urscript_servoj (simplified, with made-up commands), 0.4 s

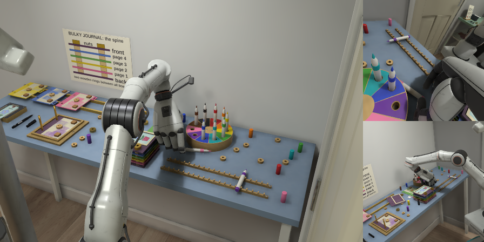R joints -39 38 64 -70 136 121, 568 280 22, 24 -8 -97, -61 -78 -9, 12, tips 24 43 155, 25 91 156, 9 62 106, -14 57 94, -30 56 85. Torso joints 287. Base. Camera -168 -559 811, 56 65 -52, 75 -66 0
servoj([-0.6848, 0.6680, 1.1163, -1.2143, 2.3719, 2.1097])
rq_move(232)
set_thumb([0.024, 0.043, 0.155])
set_index([0.025, 0.091, 0.156])
set_middle([0.009, 0.062, 0.106])
set_ring([-0.014, 0.057, 0.094])
set_little([-0.030, 0.056, 0.085])
set_torso([0.287])
set_base([0.000, 0.000, 0.0000])

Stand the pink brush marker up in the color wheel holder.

servoj([-0.6790, 0.6784, 1.1213, -1.1859, 2.3484, 2.1202])
rq_move(233)
set_thumb([0.024, 0.043, 0.154])
set_index([0.025, 0.090, 0.156])
set_ring([-0.015, 0.057, 0.094])
set_little([-0.030, 0.055, 0.084])
